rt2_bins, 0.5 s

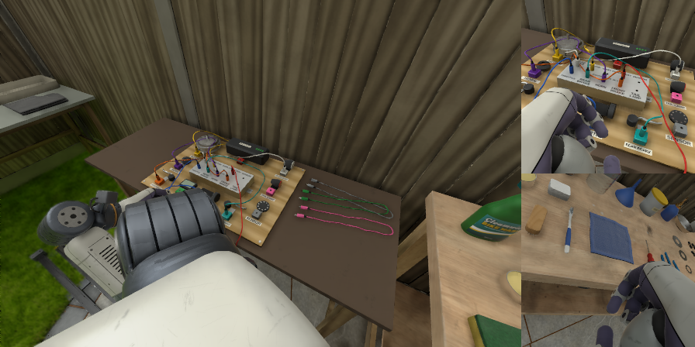R 392 -471 1102, 0 0 -100, 100 0 0, 6, tips 18 32 106, 18 62 108, 7 44 74, -10 40 66, -22 39 59. L 60 486 987, 61 -29 -74, -45 -89 -2, 11, tips 18 -28 106, 18 -65 108, 7 -44 75, -10 -40 66, -21 -39 59. Base. Head 58 43. Camera 94 71 1458, 38 62 -69, 85 -52 0

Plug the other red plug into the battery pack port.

0 128 128 128 128 128 128 237 128 128 128 128 128 128 128 128 128 128 128 128 128 128 128 139 110 56 128 131 143 218 128 128 128 128 128 128 128 128 128 128 128 128 128 128 128 128 128 128 128 128
